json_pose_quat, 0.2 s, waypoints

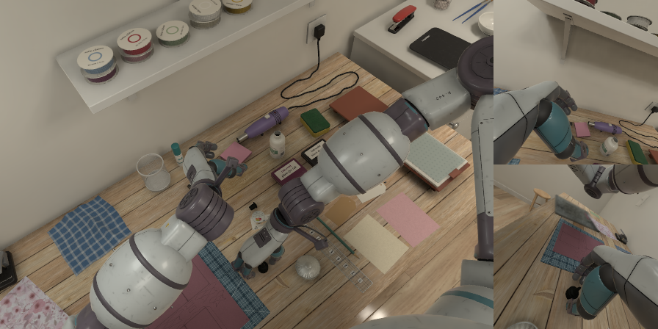R 531 -56 29, 0 0 -100, 21 98 0, 44, tips 21 26 153, 30 90 155, 6 90 155. L 733 -111 247, 21 -73 -65, -96 -29 1, 76, tips 21 -10 153, 30 -107 155, 6 -107 154. Camera 253 124 974, 49 -30 -82, -60 -80 -6
{"right": {"position": [0.531, -0.056, 0.029], "rotation": [0.000, 0.105, 0.995, 0.002], "gripper": 0.044, "thumb": [0.021, 0.026, 0.153], "index": [0.030, 0.090, 0.155], "middle": [0.006, 0.090, 0.155]}, "left": {"position": [0.733, -0.111, 0.247], "rotation": [0.253, 0.731, -0.541, 0.330], "gripper": 0.076, "thumb": [0.021, -0.010, 0.153], "index": [0.030, -0.107, 0.155], "middle": [0.006, -0.107, 0.154]}}

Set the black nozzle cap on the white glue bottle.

{"right": {"position": [0.532, -0.055, 0.024], "thumb": [0.021, 0.025, 0.153], "middle": [0.006, 0.090, 0.154]}, "left": {"position": [0.733, -0.110, 0.247], "gripper": 0.075, "middle": [0.006, -0.106, 0.154]}}
